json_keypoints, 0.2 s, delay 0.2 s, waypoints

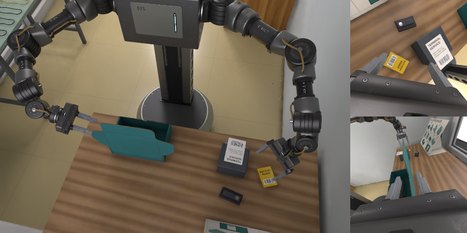R 603 -166 256, 0 94 -34, 100 0 0, 40. L 582 530 121, 19 -45 -87, -78 -61 15, 109. Base. Camera 1086 312 1239, -50 -14 -85, -20 98 -5
{"right": {"points": [602.3, -278.8, 297.4, 572.4, -165.9, 256.5, 632.7, -166.1, 256.4]}, "left": {"points": [559.4, 583.8, 225.8, 531.7, 490.1, 130.8, 632.1, 569.3, 111.5]}, "base": [0.0, 0.0, 0.000]}

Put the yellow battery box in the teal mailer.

{"right": {"points": [603.1, -279.3, 297.7, 573.3, -166.4, 256.8, 633.6, -166.5, 256.9]}, "left": {"points": [564.1, 616.2, 177.4, 528.9, 531.6, 76.4, 648.2, 581.5, 75.9]}, "base": [-0.5, 0.0, 0.000]}
